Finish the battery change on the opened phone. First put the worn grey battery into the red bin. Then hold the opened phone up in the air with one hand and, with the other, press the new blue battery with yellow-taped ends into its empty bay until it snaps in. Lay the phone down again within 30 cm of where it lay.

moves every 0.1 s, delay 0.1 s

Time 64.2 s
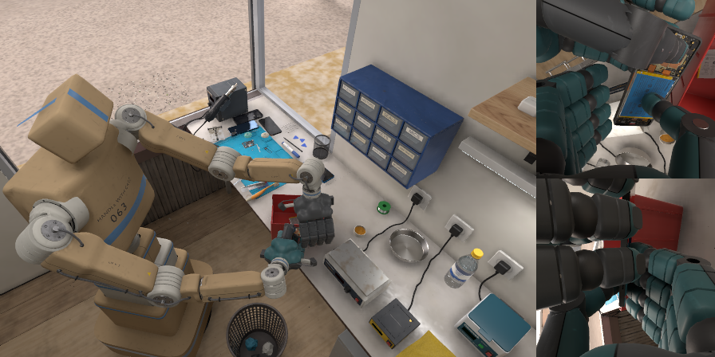C548 R520769422526538589502592460001t500487679i543514684m514514684r486513684l457513684e418746361 L540760416511596474487527595042t500536680i543467683m514467683r486467683l457467683e457717464

L498512497
L498512496497500499500
L498512496
L497513496
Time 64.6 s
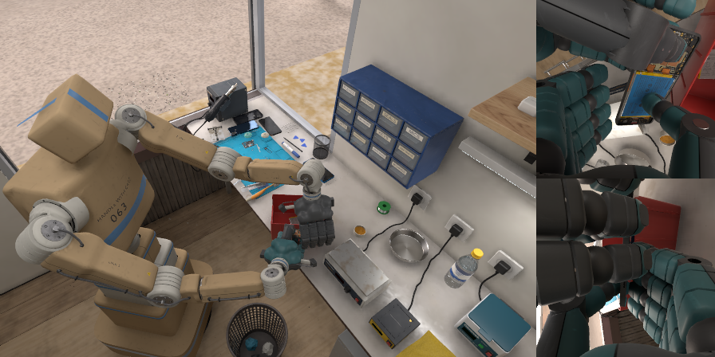C548 R520769422526539589501592460002t500488678i543515685m514515685r486515685l457515685e418747361 L540761416511596475487527595043t500536680i543467683m514467683r486467683l457467683e457717464

L497514496
R498498500500500500500 L497498500500500500500t500499501
L496496500498500500500
Rt500517492
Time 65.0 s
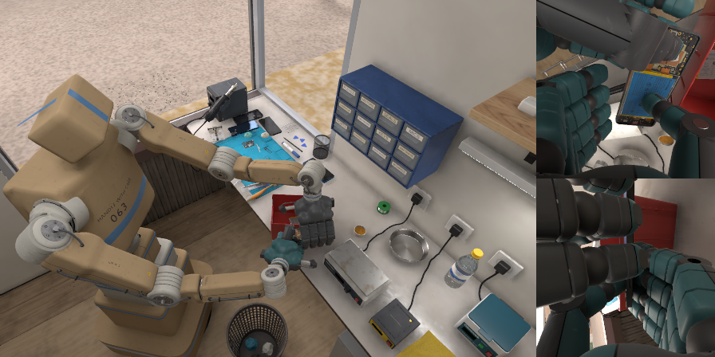C548 R520770421526540588498591460000t500490677i543514684m514514684r486514684l457514684e419746361 L540760416511596475487526596042t500536681i543468683m514468683r486468683l457468683e457716464

hold
hold
hold
L496501499498501499500
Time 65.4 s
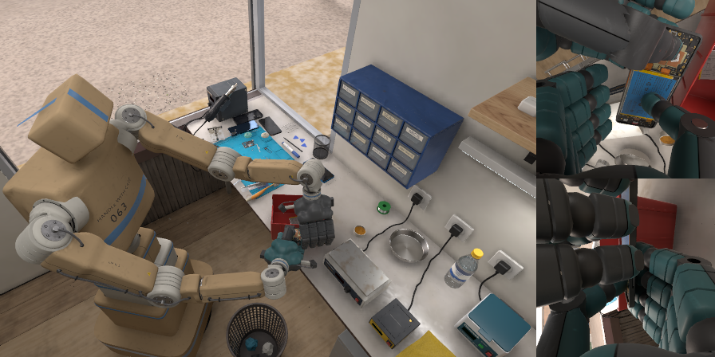C548 R520770421526539588499591460000t500490677i543514684m514514684r486514684l457514684e418746361 L540761416512596474487528595042t500535681i543468683m514468683r486468683l457468683e457717464

L496499499
L495491502
R498495501 L494481504
L494473506499499500500t500500499
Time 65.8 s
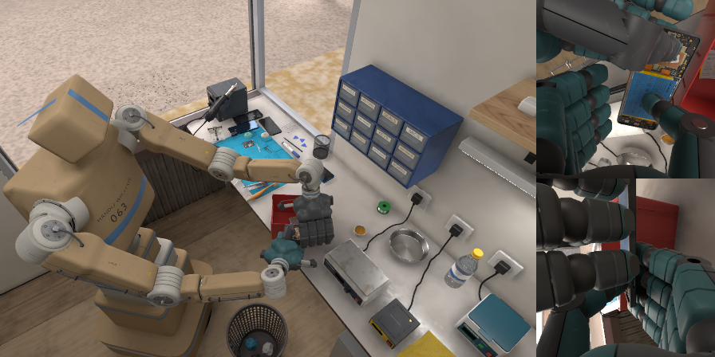C548 R520769422526539588500592460000t500490677i543514684m514514684r486514684l457514684e419746361 L538755417512595473488529595042t500535681i543468683m514468683r486468683l457468683e457718466

L494470506
L495480504
L497492501
hold
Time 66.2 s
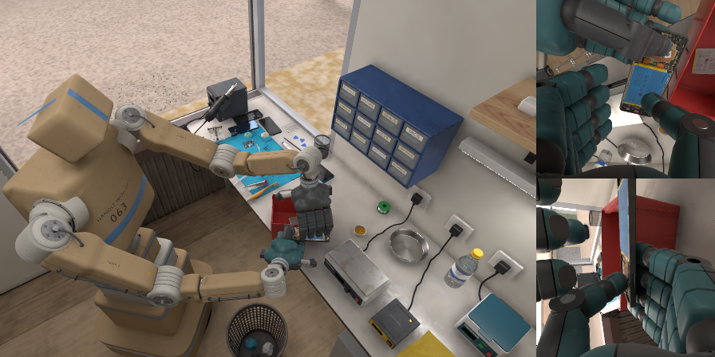C548 R520769422526539588500592460000t500490677i543514684m514514684r486514684l457514684e418746361 L537749419512595472487529595042t500535680i543468683m514468683r486468683l457468683e458717467

hold
L500504504501505500500t500503500i500497500m500497500r500497500l500497500
L501510507502510500500t500504500
L501512509502512500500i500497500m500497500r500497500l500497500
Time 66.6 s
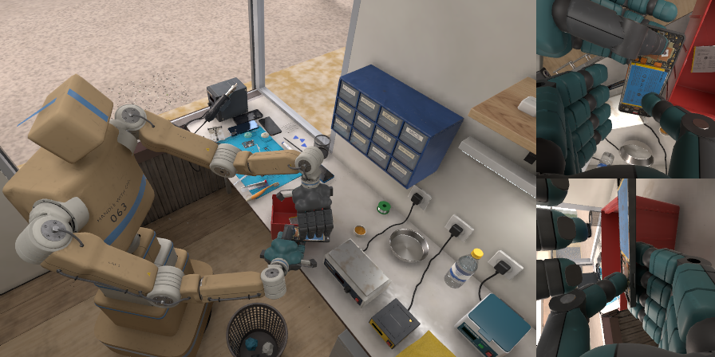C548 R520769422526539588500592460000t500490677i543514684m514514684r486514684l457514684e418746361 L538752420510596473494528596045t500537680i543466683m514466683r486466683l457466683e458715467

L501512509502511499500
L501512508502511499500
L500511507502511499500
Rt500515493 L499505504501506499500
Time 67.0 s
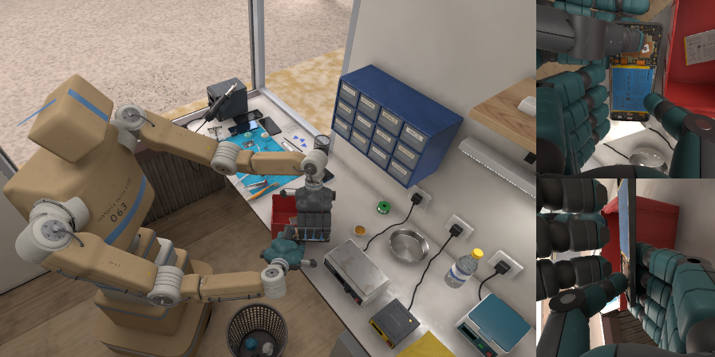C548 R520769422526539588500592460000t500490677i543514684m514514684r486514684l457514684e418747361 L540758424506597474512525596049t500539680i543464684m514464684r486464684l457464684e459713468

L497500502
L496498501500500500500
L497498500
hold
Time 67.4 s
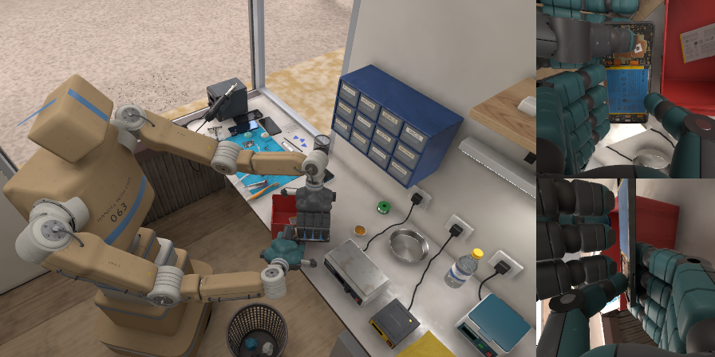C548 R520769422526539588500592460000t500490677i543514684m514514684r486514684l457514684e418747361 L540758424505597475513525596049t500539680i543464684m514464684r486464684l457464684e459713468

hold
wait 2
R497497500
hold
hold
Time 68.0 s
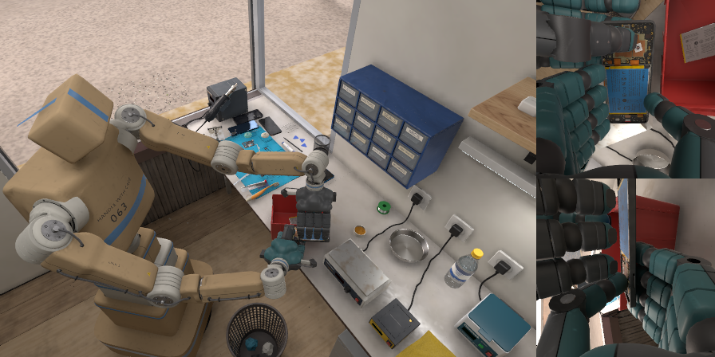C548 R520769422526539588500592460000t500490677i543514684m514514684r486514684l457514684e418747361 L540758424505597475513525596049t500539680i543464684m514464684r486464684l457464684e459713468

R498497500
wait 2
L497500500500500501500
L497503500500500502500
L497504500
L497503499
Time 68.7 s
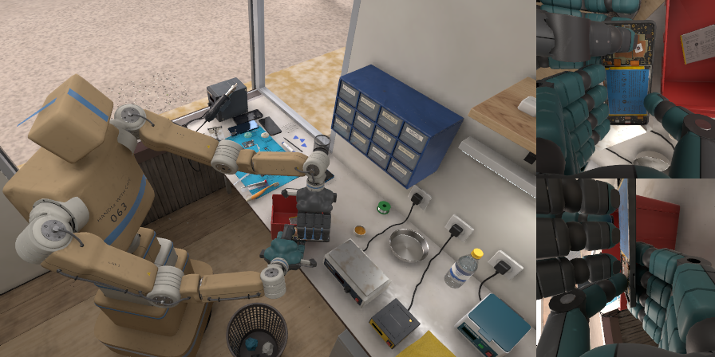C548 R520769422526539588500592460000t500490677i543514684m514514684r486514684l457514684e418747361 L540760424503597475512525596049t500539680i543464684m514464684r486464684l457464684e459712467

L496503499
L496503499
L497502499
hold
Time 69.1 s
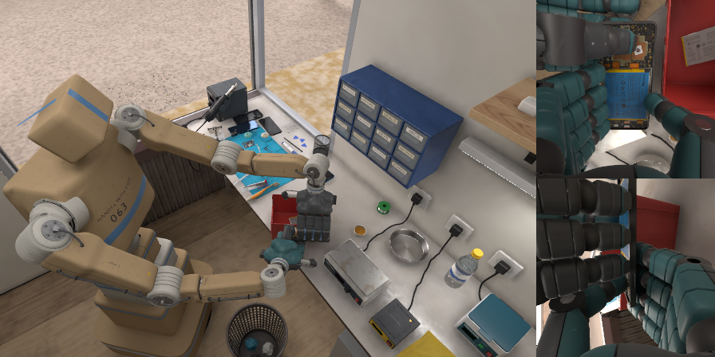C548 R520769422526539588500592460000t500490677i543514684m514514684r486514684l457514684e418747361 L540762423503597475512525596049t500539680i543464683m514464683r486464683l457464683e459712467

hold
hold
Lt500495500i500505500m500505500r500505500l500505500
hold
Li500505500m500505500r500505500l500505500
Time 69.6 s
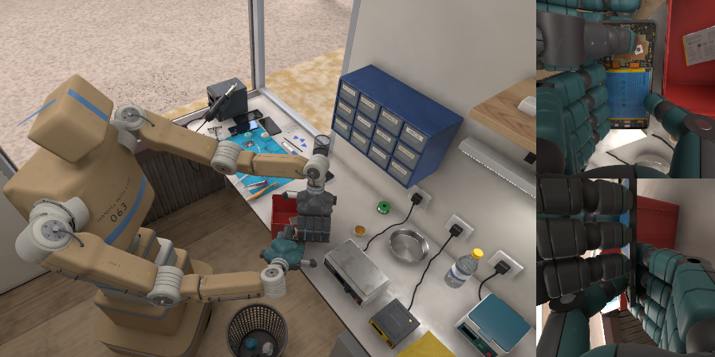C548 R520769422526539588500592460000t500490677i543514684m514514684r486514684l457514684e418747361 L540762423504597475512525596042t500536680i543468683m514468683r486468683l457468683e459712467

Lt500495500i500505500m500505500r500505500l500505500
Lt500500501i500505500m500499500r500505500l500505500
Li500505500m500499500r500500499l500505500
Lt500499500i500506500m500499500l500506500
L496499501r500499500
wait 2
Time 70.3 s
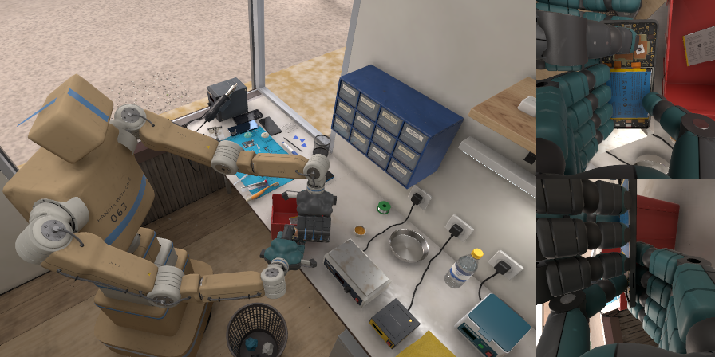C548 R520769422526539588500592460000t500490677i543514684m514514684r486514684l457514684e418746361 L540762423504597474512525596041t500537681i543470684m514470684r486470684l457470684e459712467

Li500506499l500506499
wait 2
L496499501501500500500
hold
Li500501499m500501499r500501499l500501499
Lt500493498i500503499m500503499r500503499l500503499
Lt500489497i500505499m500505499r500505499l500505499
Lt500485495i500507498m500507498r500507498l500507498
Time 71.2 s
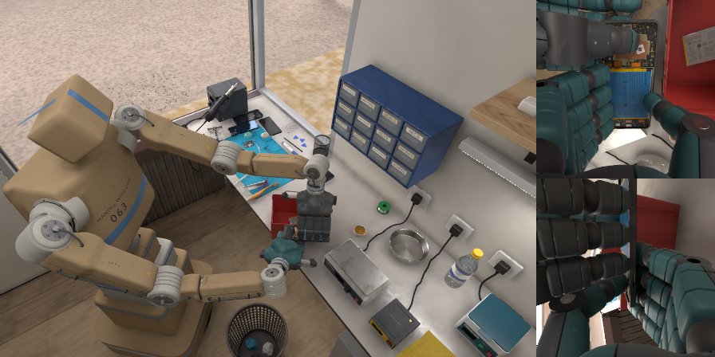C548 R520769422525539589500592460000t500490677i543514684m514514684r486514684l457514684e418746361 L540762423504597475512524596041t500537681i543470684m514470684r486470684l457470684e459712467

Rt500514494m500487494r500487494 Lt500485496
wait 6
Rt500507497i500493497m500493497r500493497l500494497
Rt500501500i500501500m500501500r500501500l500501500
Rt500499500
R498497499t500498500i500501500m500501500r500501500l500501500
Rt500497500i500501500m500501500r500501500l500501500
Rt500497500i500502499m500502499r500502499l500502499
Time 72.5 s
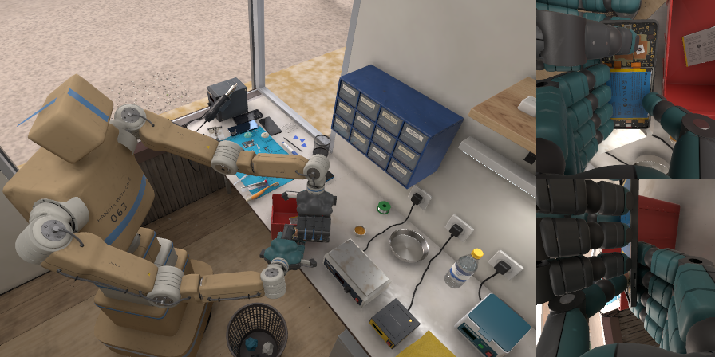C548 R520769422526539588500592460004t500488677i543517685m514517685r486517685l457517685e418747361 L540762423503597475512524596041t500537681i543470684m514470684r486470684l457470684e459712467

Rt500490501i500507499m500507499r500507499l500506499
Rt500490502i500507498m500507498
Rt500491502m500505499r500504499
Rt500493502i500501499m500501499 L497497500
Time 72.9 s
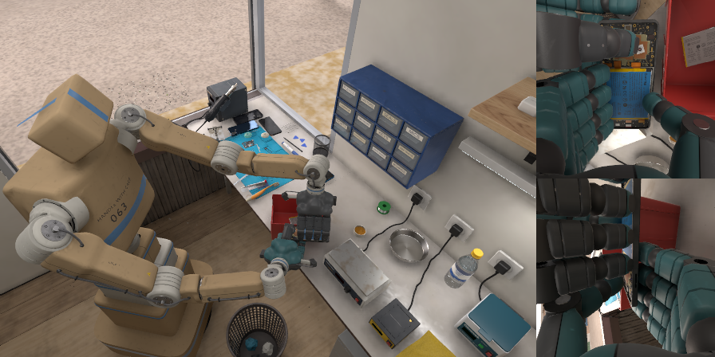C548 R520769422526539588501592460016t500481678i543523684m514523684r486523684l457523684e418747361 L540763424503597475512524596041t500537681i543470684m514470684r486470684l457470684e459712467

R496496495i500499500m500499500r500499500l500499500
R493492487
R491489479t500498501
R490487474
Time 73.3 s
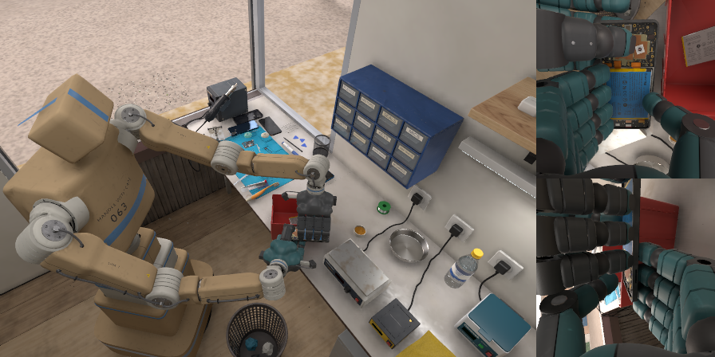C548 R518767418526539588501591460021t500476680i543523684m514523684r486523684l457523684e416748358 L540762424503597475512524596041t500537681i543470684m514470684r486470684l457470684e459712467

R489484470
R489483468
R491488475
R495493489
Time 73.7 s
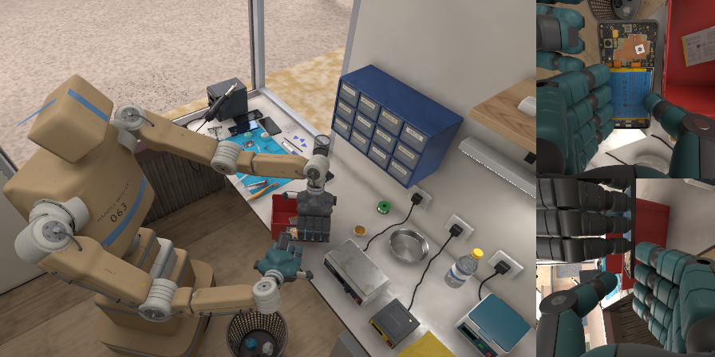C548 R514761403526539588501591459022t500475680i543523684m514523684r486523684l457523684e414749349 L540762423503597475512524596041t500537681i543470684m514470684r486470684l457470684e459712467

hold
hold
hold
hold
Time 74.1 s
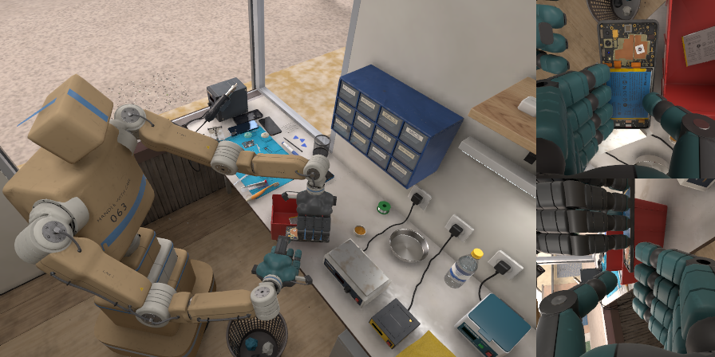C548 R514760403526539588501592460022t500475680i543523684m514523684r486523684l457523684e414749348 L540762423503597475512524596041t500537681i543470684m514470684r486470684l457470684e459712467

hold
R499499500
hold
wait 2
L506477493496508490500t500483495i500508498m500508498r500508498l500508498
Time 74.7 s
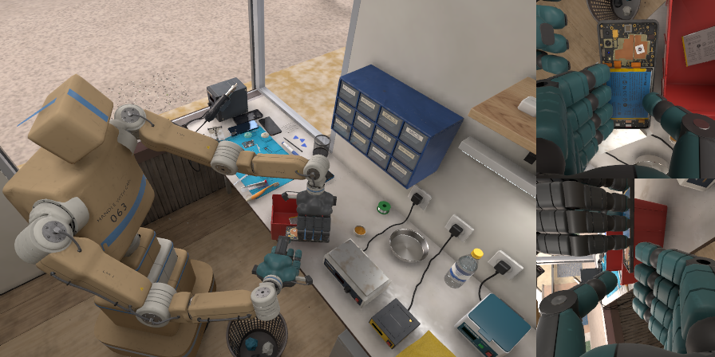C548 R514761403526539589501592460022t500475680i543523684m514523684r486523684l457523684e414749348 L540762423505597475514525596041t500537681i543470684m514470684r486470684l457470684e459712467

L514456486493517479500t500482495
L514449489493520476500
L512455496495520476500m500509498
L509461508498521476500
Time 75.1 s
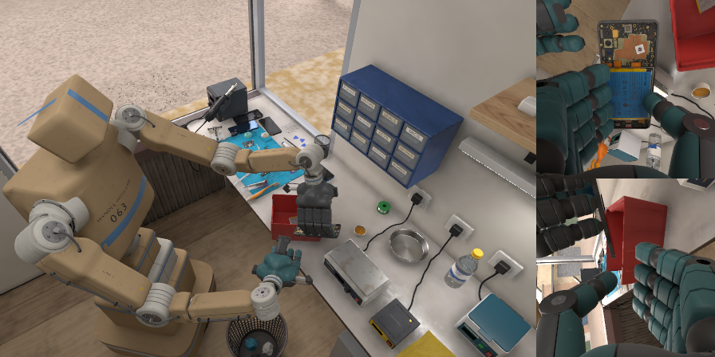C548 R514761403526539589501592460022t500475680i543523684m514523684r486523684l457523684e414749348 L547741419529587461551520584041t500537681i543470684m514470684r486470684l457470684e458718472

L506467519501521477500
L503475530504522477500
L500483540507522478500
L496494549510520481500
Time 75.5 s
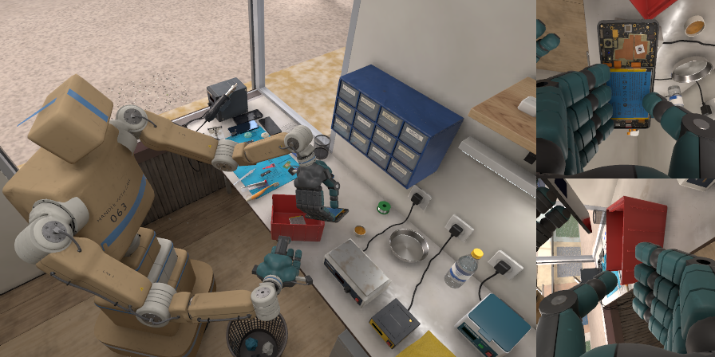C548 R514761403526539589501592460022t500475680i543523684m514523684r486523684l457523684e414749348 L549732431543579457576494565041t500537681i543470684m514470684r486470684l457470684e455725486

L494502555513519483500
L492510557515518486500
L490514556515516490500
L487517554515514493500
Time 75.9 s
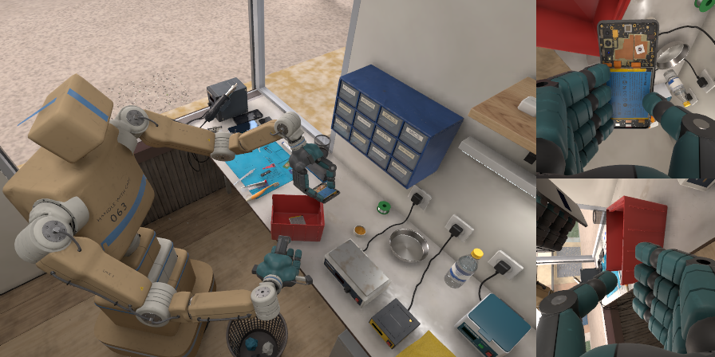C548 R514761403526539588501592460022t500475680i543523684m514523684r486523684l457523684e414749348 L545737459549578462586463534041t500537681i543470684m514470684r486470684l457470684e449731506

L485519553515513494500
L484521551515513496500
L482521551515512497500
L480521550514512498500
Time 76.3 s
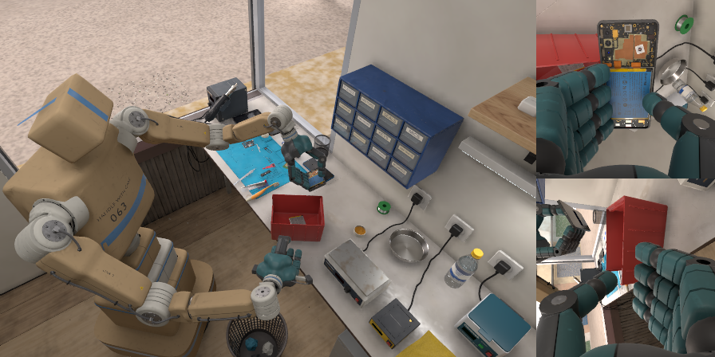C548 R514761403526539588501592460022t500475680i543523684m514523684r486523684l457523684e414749348 L538748482548583471588452507041t500537681i543470684m514470684r486470684l457470684e439734523

L478521549514512500500
L476520549514512501500
L475519548514513501500
L473519547514513502500
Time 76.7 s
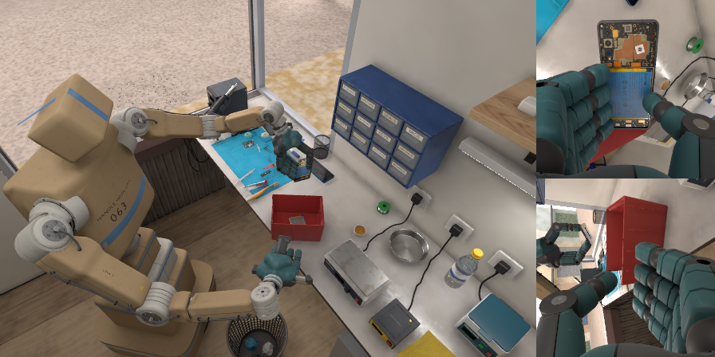C548 R514761403526539588501592460022t500475680i543523684m514523684r486523684l457523684e414749348 L527758504542589480586454479041t500537681i543470684m514470684r486470684l457470684e428733539

L470519546513513503500
L468518544512513504500
L466517544513514505500
L465516542512515506500
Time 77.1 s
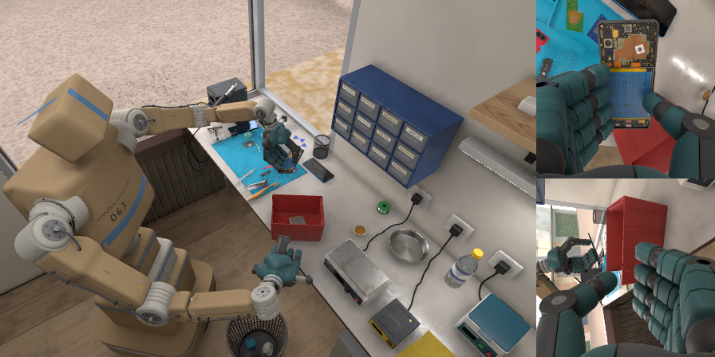C548 R514761403526539588501592460022t500475680i543523684m514523684r486523684l457523684e414749348 L513767524533594490581466452041t500537681i543470684m514470684r486470684l457470684e415728552

L462516541511515507500
L459515539511516507500
L457514537510517508500
L454514533508518509500
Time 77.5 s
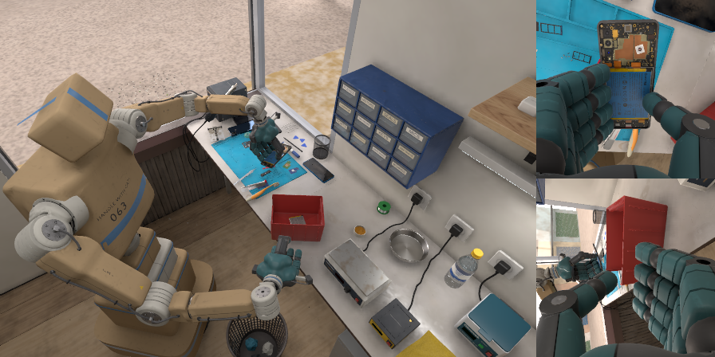C548 R514761403526539589501592460022t500475680i543523684m514523684r486523684l457523684e414748348 L495775541521598498568484429041t500537681i543470684m514470684r486470684l457470684e402719563

L451514529507519509500
L449514524506519510500
L448514518504519511500
L452517511501517510500
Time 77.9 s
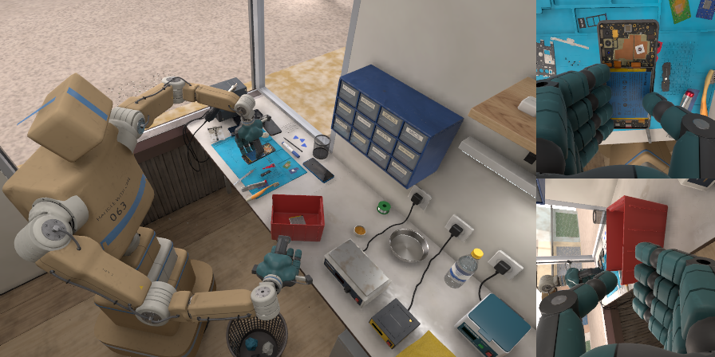C548 R514761403526539589501592460022t500475680i543523684m514523684r486523684l457523684e414748348 L475782550507600501548497412041t500537681i543470684m514470684r486470684l457470684e390706570

L459521506500514508500
L475522503500508505500
L489520501500503502500
L497511500500501501500
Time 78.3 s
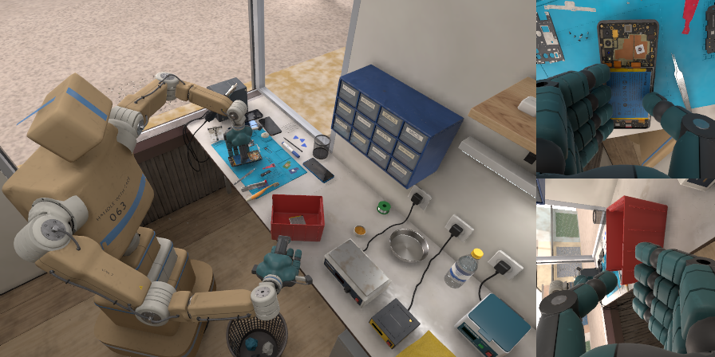C548 R514761403526539588501592460022t500475680i543523684m514523684r486523684l457523684e414748348 L464793552500600500535500406041t500537681i543470684m514470684r486470684l457470684e384709571

hold
hold
hold
hold
L498500500
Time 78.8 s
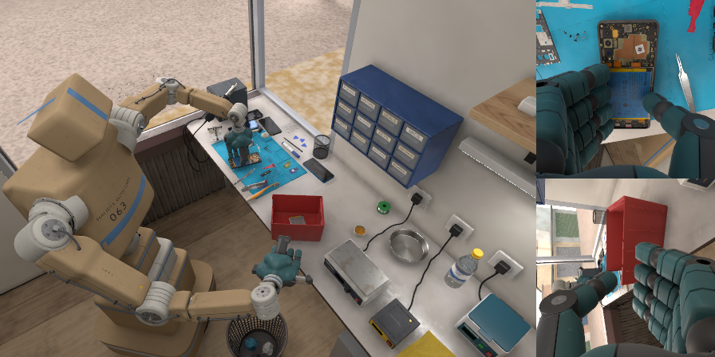C548 R514761403526539588501592460022t500475680i543523684m514523684r486523684l457523684e414748348 L464794552499600500535501406041t500537681i543470684m514470684r486470684l457470684e385711570

L499502500
L499502499
L499502499
L498503500
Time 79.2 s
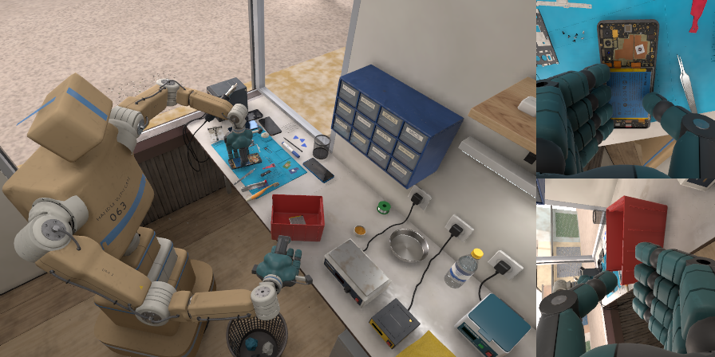C548 R514761403526539588501592460022t500475680i543523684m514523684r486523684l457523684e414748348 L464795552499600501535501406041t500537681i543470684m514470684r486470684l457470684e384713570

L498496500
hold
L499496499
hold
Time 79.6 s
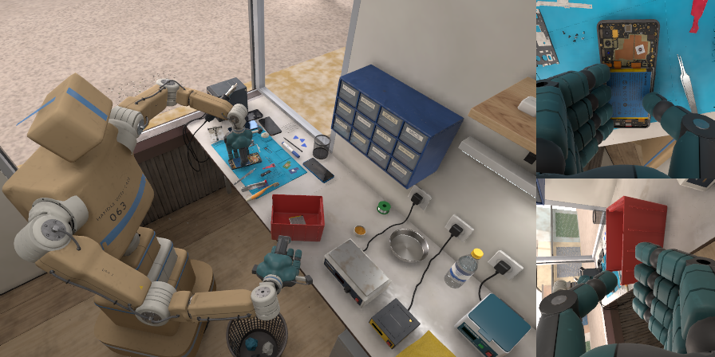C548 R514761403526539588501591460022t500475680i543523684m514523684r486523684l457523684e414748348 L464795552499600500535501406041t500537681i543470684m514470684r486470684l457470684e384713570

hold
hold
L499498500t500484495i500507498m500507498r500507498l500507498
L499497500t500491498i500501499m500501499r500501499l500501499
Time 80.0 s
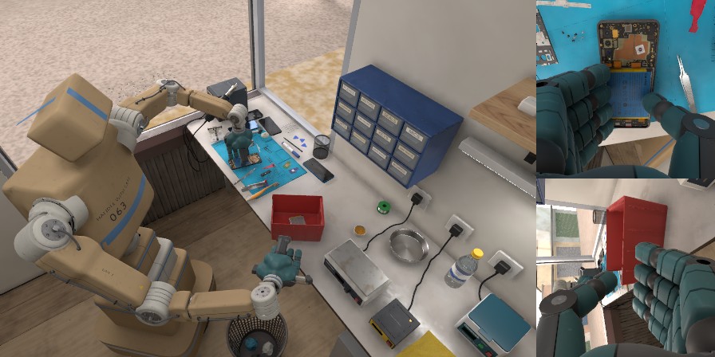C548 R514761403526539588501592460022t500475680i543523684m514523684r486523684l457523684e414748348 L464795552499600500535501406041t500537681i543470684m514470684r486470684l457470684e384713570

L498483500501500499500t500500499i500495500m500495500r500495500l500495500
L498468500502500499500t500503500i500493500m500493500r500493500l500493500
L498461499503500500500t500505500i500493500m500493500r500493500l500493500
L498460499504500500500i500496500m500496500r500496500l500496500
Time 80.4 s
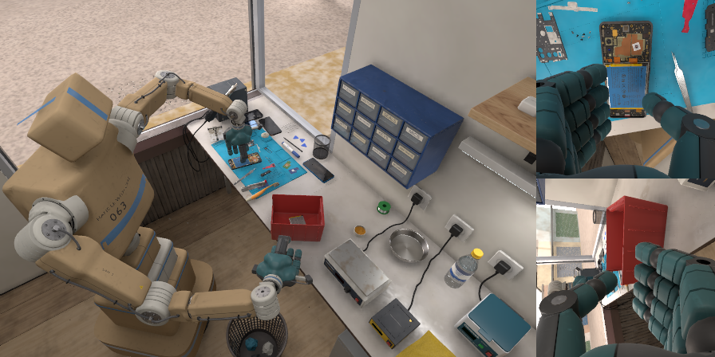C548 R514761403526539589501592460022t500475680i543523684m514523684r486523684l457523684e414748348 L464783551500600504535504406050t500539680i543463684m514463684r486463684l457463684e386699572

L498461501505500500500t500503500
L498463501504500500500
L497476500502500500500
hold
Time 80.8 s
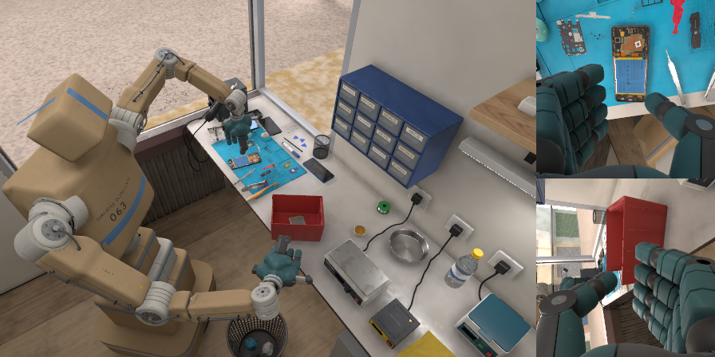C548 R514761403526539589501592460022t500475680i543523684m514523684r486523684l457523684e414748348 L464772551500600510535509407052t500540680i543462684m514462684r486462684l457462684e391675571

hold
L497497502500500500500
hold
L496496500
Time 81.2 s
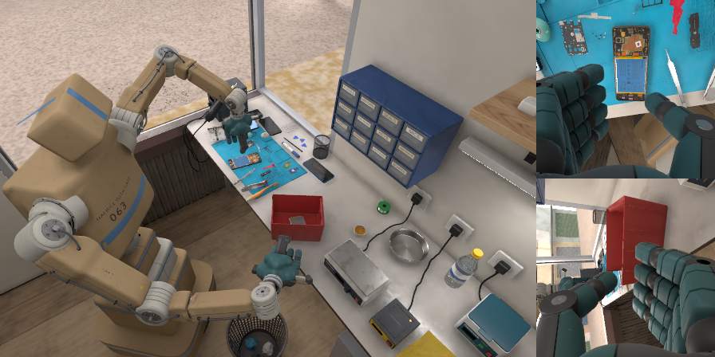C548 R514761403526539588501592460022t500475680i543523684m514523684r486523684l457523684e414748348 L464772552499600509535509407052t500540680i543462684m514462684r486462684l457462684e391676571

hold
hold
hold
hold
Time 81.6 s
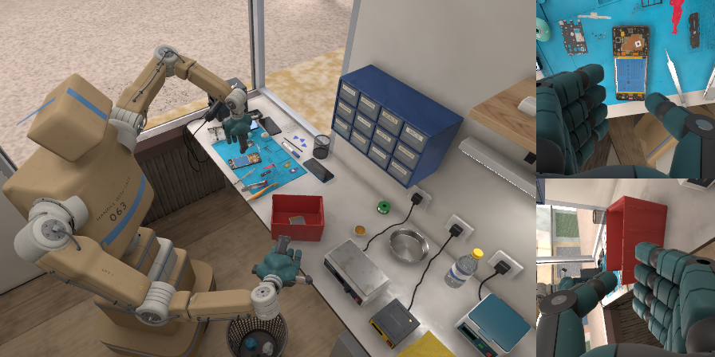C548 R514761403526539588501592460022t500475680i543523684m514523684r486523684l457523684e414748348 L464772551499600509535509407052t500540680i543462684m514462684r486462684l457462684e391676571

hold
hold
hold
hold
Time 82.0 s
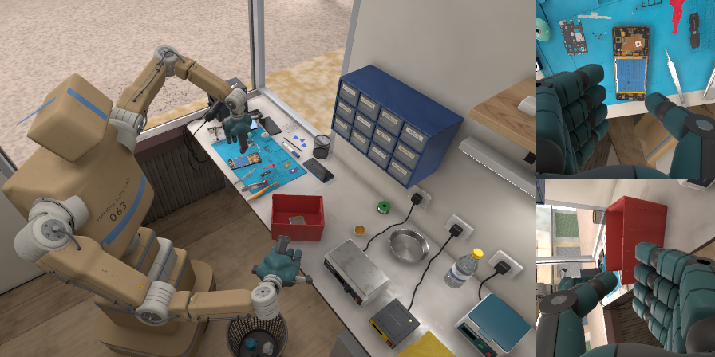C548 R514761403526539588501592460022t500475680i543523684m514523684r486523684l457523684e414748348 L464772551499600509535509407052t500540680i543462684m514462684r486462684l457462684e391676571

hold
